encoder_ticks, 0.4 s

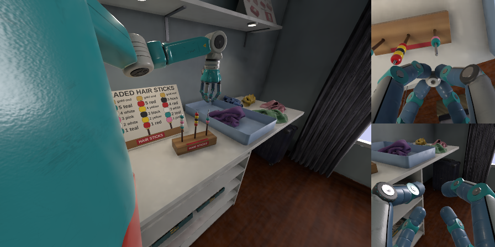R joints 3 29 -71 108 -87 -40 -123, 320 -28 147, 85 53 0, 38 -61 -70, 30, tips 0 -22 123, 22 0 123, 0 21 123, -22 0 123. L joints 42 58 -24 76 -115 102 39, 501 483 243, 1 0 -100, 89 46 1, 12, tips 0 12 123, 12 0 123, 0 -14 123, -13 0 123. Torso joints 565. Base. Head 58 28. Camera 123 77 408, 47 75 -47, 85 -53 0
2084,2374,1242,3278,1053,1587,645,30,0,-22,123,22,0,123,0,21,123,-22,0,123,2523,2709,1778,2909,740,3203,2496,12,0,12,123,12,0,123,0,-14,123,-13,0,123,565,0,0,2048,2709,2366

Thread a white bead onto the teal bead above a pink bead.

2084,2374,1242,3277,1053,1588,645,29,0,-22,123,21,0,123,0,21,123,-21,0,123,2524,2689,1760,2858,723,3165,2467,0,0,7,121,5,0,120,-1,-8,121,-8,0,121,565,0,0,2048,2709,2366
